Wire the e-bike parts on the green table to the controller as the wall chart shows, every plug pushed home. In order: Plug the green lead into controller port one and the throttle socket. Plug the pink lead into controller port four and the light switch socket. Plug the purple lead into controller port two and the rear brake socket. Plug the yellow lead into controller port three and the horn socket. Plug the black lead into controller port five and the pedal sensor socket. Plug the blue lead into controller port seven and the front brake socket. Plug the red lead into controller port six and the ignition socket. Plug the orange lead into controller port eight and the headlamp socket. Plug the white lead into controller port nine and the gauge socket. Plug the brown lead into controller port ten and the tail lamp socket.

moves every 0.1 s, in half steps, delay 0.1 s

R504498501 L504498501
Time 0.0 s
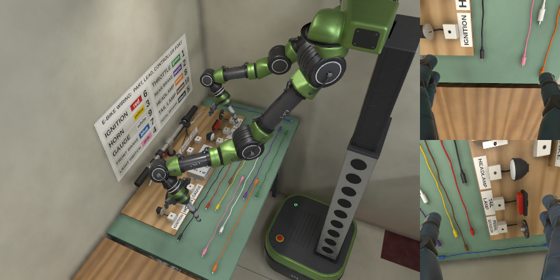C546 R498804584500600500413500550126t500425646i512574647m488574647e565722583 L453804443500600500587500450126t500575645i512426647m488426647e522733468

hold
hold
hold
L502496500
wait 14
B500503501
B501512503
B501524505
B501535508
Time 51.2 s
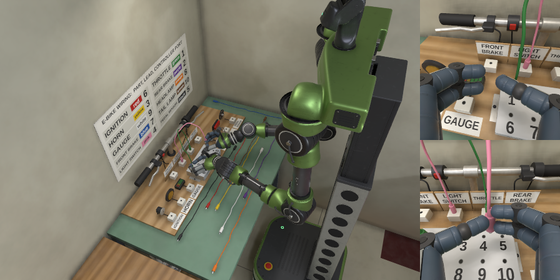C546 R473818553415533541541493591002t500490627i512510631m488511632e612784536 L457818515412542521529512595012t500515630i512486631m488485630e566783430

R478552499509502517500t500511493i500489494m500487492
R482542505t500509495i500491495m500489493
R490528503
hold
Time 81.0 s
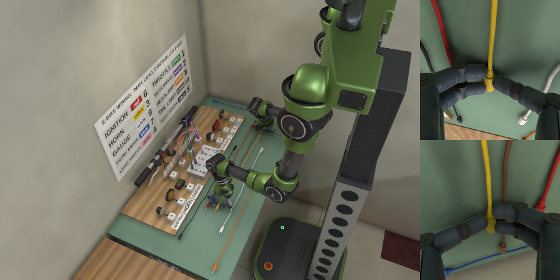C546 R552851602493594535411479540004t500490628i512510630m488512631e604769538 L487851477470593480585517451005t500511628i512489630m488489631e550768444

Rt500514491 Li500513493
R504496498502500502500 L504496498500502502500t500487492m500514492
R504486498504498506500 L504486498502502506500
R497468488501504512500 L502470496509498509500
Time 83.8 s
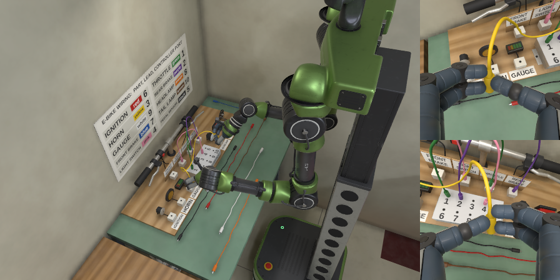C546 R485796542436568535524475594002t500491627i512510631m488512631e611768536 L460796476436569534563522574003t500509626i512489631m488489631e569768435

R437500480484532533500 L470498508536468506500
R445508487490530535500 L471512510533474512500
R460520497500526534500 L473532512527484520500t500490494i500511494m500511493
R472534504510522533500 L475554512522494529500t500488493i500512493m500513492
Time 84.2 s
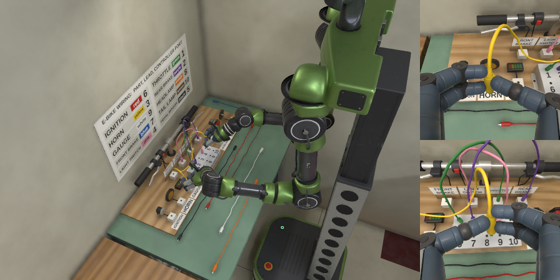C546 R474797539432559542544488589002t500492627i512510631m488512631e607769537 L454796477427559535549508587003t500509627i512489631m488489631e572768435

R479546509516518533500 L477572511518498531500t500487491i500513492m500514491
R481560509520512533500 L479582509516500531500
R479574511522508533500 L479588509514498529500
R477588511520500533500 L481590509512498527500
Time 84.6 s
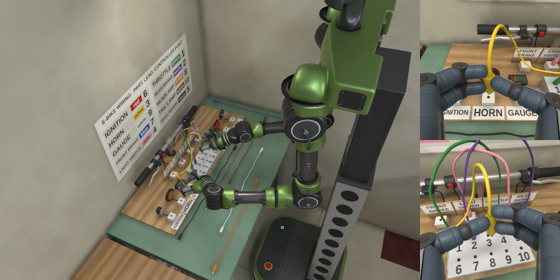C546 R470804541427542554556490583002t500492627i512510631m488512631e606769537 L450808479418542540546507588003t500509626i512489631m488489631e572768436

R475602512518488533500t500512492i500488492m500487492 L481590511512500527500t500488493i500512493m500513492
R475602514514482527500m500486492 L481586511512500525500t500489493i500511493
R479590513509480521500t500510494i500490494m500489493 L481582509509500523500t500491496i500509495m500510494
R485568509503484514500t500509495i500491495m500489494 L482570507507500518500
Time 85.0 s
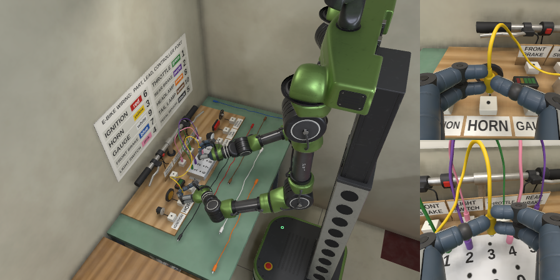C546 R465820543419523554553491584002t500491627i512509631m488512631e599768536 L446822481413526542545507589003t500509626i512489631m488489631e565768436

R490550505 L486552507505500512500t500491495
R494530502 L492532504m500511494
R498514502500498500500
hold
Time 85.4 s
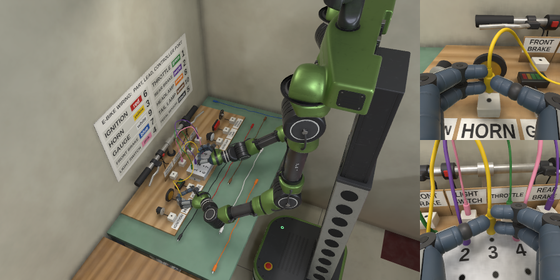C546 R463828544415519549548493587002t500491627i512509631m488512632e591768536 L443831482411519542544507589003t500509627i512489631m488489632e555769437

hold
hold
hold
hold
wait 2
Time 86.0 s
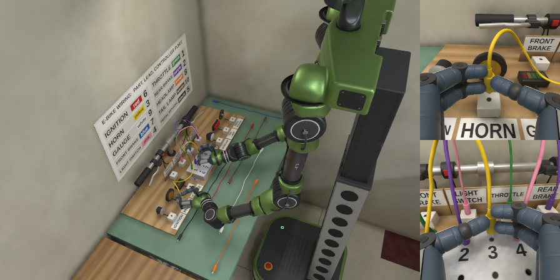C546 R463829545415519549548492587002t500491627i512509631m488512632e590767536 L443831482411519543544507589003t500509627i512489631m488489632e554769437

hold
R502504500500500506500 L504508500500500504500
R502510502501500512500 L504518500502500506500
R500514502501500516500
R500514504499502516500 L502510500
